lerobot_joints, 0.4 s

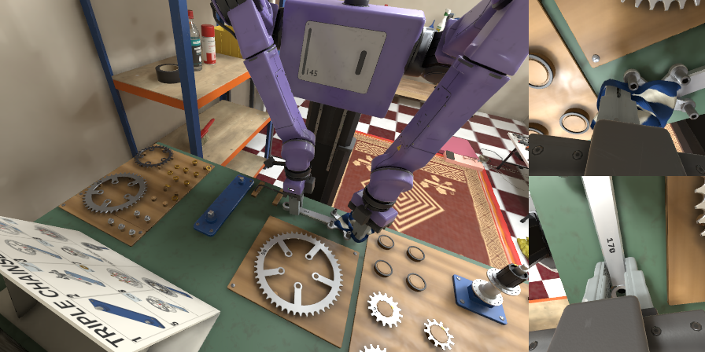R joints 115 -9 36 109 -70 -26 13, 343 10 11, -1 14 -99, 100 4 0, 21. L joints 128 6 10 125 -69 -13 43, 365 192 29, 0 0 -100, -54 -84 0, 3. Torso joints 817. Base. Camera 840 99 546, -70 -28 -65, -43 90 8
{"right_j1.pos": 114.6, "right_j2.pos": -9.4, "right_j3.pos": 36.1, "right_j4.pos": 109.3, "right_j5.pos": -69.9, "right_j6.pos": -25.9, "right_j7.pos": 12.9, "right_grip.pos": 22, "left_j1.pos": 127.5, "left_j2.pos": 6.1, "left_j3.pos": 9.8, "left_j4.pos": 124.6, "left_j5.pos": -68.8, "left_j6.pos": -13.2, "left_j7.pos": 43.4, "left_grip.pos": 3, "t1.pos": 816.7, "forward.pos": 0.0, "left.pos": 0.0, "turn_left.pos": 0.0}

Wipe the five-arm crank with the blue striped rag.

{"right_j1.pos": 114.6, "right_j2.pos": -9.4, "right_j3.pos": 36.1, "right_j4.pos": 109.3, "right_j5.pos": -69.8, "right_j6.pos": -26.1, "right_j7.pos": 12.8, "right_grip.pos": 0, "left_j1.pos": 128.3, "left_j2.pos": 1.5, "left_j3.pos": 10.5, "left_j4.pos": 126.0, "left_j5.pos": -69.2, "left_j6.pos": -10.5, "left_j7.pos": 46.2, "left_grip.pos": 5, "t1.pos": 816.7, "forward.pos": 0.0, "left.pos": 0.0, "turn_left.pos": 0.0}
